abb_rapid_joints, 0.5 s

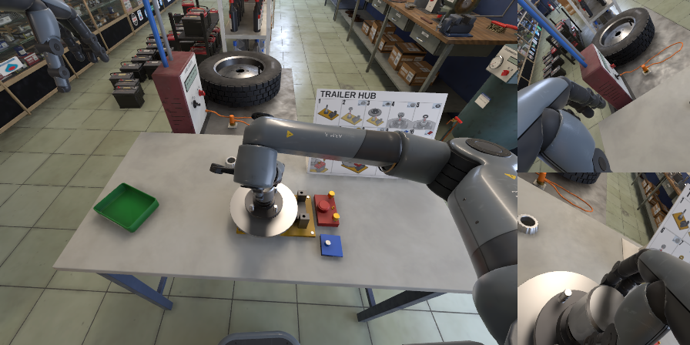R joints 67 43 -66 112 -138 99 -80, 491 -32 999, 0 1 -100, 91 -41 -1, 48, tips 15 16 123, 27 81 125, 6 80 124, -13 41 58. L joints 50 82 -10 120 81 -97 45, 530 297 1316, 0 0 -100, -100 0 0, 96, tips 17 13 122, 29 -106 123, 6 -107 125, -18 -107 121. Torso joints 728. Head -2 49. Camera 129 -3 1480, 66 -2 -75, -4 -100 0
T_ROB_R: MoveAbsJ [66.9,43.5,-66.0,111.7,-137.9,99.5,-80.1], vmax, fine, tool0;
T_ROB_R: g_MoveTo 47.9;
T_ROB_R: Set_thumb [14.8,16.4,123.5];
T_ROB_R: Set_index [26.7,81.2,124.6];
T_ROB_R: Set_middle [5.6,80.4,124.4];
T_ROB_R: Set_ring [-13.4,41.5,58.0];
T_ROB_L: MoveAbsJ [50.1,81.5,-9.8,119.5,80.9,-97.4,44.5], vmax, fine, tool0;
T_ROB_L: g_MoveTo 96.0;
T_ROB_L: Set_thumb [16.9,12.7,121.9];
T_ROB_L: Set_index [29.1,-106.0,123.5];
T_ROB_L: Set_middle [5.6,-106.9,124.6];
T_ROB_L: Set_ring [-18.0,-107.0,121.0];
Set_torso [727.6];
Set_head [-2.1,48.8];

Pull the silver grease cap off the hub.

T_ROB_R: MoveAbsJ [72.6,45.6,-65.9,112.7,-131.8,100.5,-79.7], vmax, fine, tool0;
T_ROB_R: g_MoveTo 33.1;
T_ROB_R: Set_thumb [24.0,72.3,95.6];
T_ROB_R: Set_index [23.7,48.3,115.6];
T_ROB_R: Set_middle [5.6,48.6,112.3];
T_ROB_R: Set_ring [-13.4,42.4,56.2];
T_ROB_L: MoveAbsJ [50.1,81.6,-9.7,119.6,81.0,-97.4,44.6], vmax, fine, tool0;
